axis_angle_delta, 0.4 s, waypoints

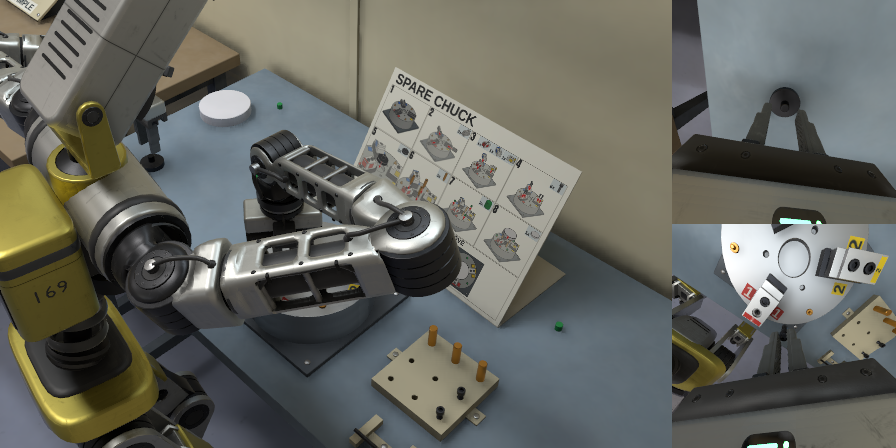R 262 -121 179, 1 -1 -100, 88 -47 1, 10. L 272 455 58, 0 0 -100, 16 -99 -1, 34. Base. Camera -145 -853 1032, 41 61 -68, 82 -57 -1

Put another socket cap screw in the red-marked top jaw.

right position: -1.7 4.3 -0.3; rotation: 0.00 0.01 1.00 22.7; gripper: 0.0
left position: 0.0 0.0 0.0
base: 0.0 0.0 0.0
